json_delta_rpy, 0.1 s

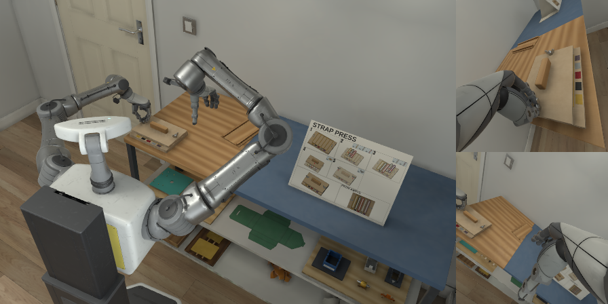R 482 -119 404, -1 0 -100, 100 -5 -1, 104, tips 9 -10 133, 25 112 135, 7 113 135, -11 113 131. L 747 338 52, 0 -1 -100, -51 86 -1, 1, tips 17 -40 133, 25 -64 134, 7 -50 133, -11 -47 60. Base. Camera -612 -669 1258, 71 28 -65, 40 -92 4

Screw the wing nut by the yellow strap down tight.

{"left": {"position": {"x": 0.6, "y": -0.5, "z": 0.1}, "rotation": {"roll": -0.1, "pitch": -0.1, "yaw": -3.7}, "grip": 0.00}}
